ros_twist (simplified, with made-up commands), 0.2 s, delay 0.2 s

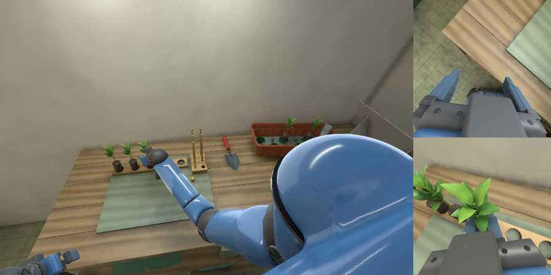R 742 -190 109, 77 0 -64, 0 -100 0, 22. L 469 221 148, 42 0 -91, 0 -100 0, 94. Base. Camera 95 -52 792, 57 -46 -68, -62 -78 0

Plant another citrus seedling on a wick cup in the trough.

right_twist: {linear: {x: 0.001, y: 0.000, z: 0.003}, angular: {x: 0.00, y: 0.00, z: 0.00}}
right_gripper: {position: 0.016}
left_twist: {linear: {x: 0.000, y: 0.000, z: 0.000}, angular: {x: 0.00, y: 0.00, z: 0.00}}
left_gripper: {position: 0.094}
cmd_vel: {linear: {x: 0.000, y: 0.000}, angular: {z: 0.00}}
